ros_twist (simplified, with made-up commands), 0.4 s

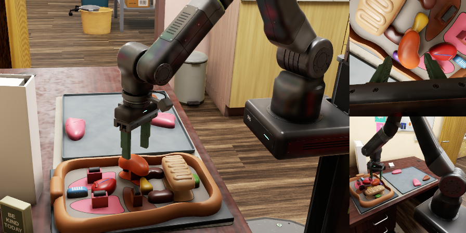R 571 148 853, 1 0 -100, 74 67 1, 62. Camera 750 1120 1401, -25 -87 -42, -97 25 5

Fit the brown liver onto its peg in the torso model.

twist: {linear: {x: -0.045, y: -0.156, z: 0.011}, angular: {x: 0.00, y: 0.00, z: -0.19}}
gripper: {position: 0.078}
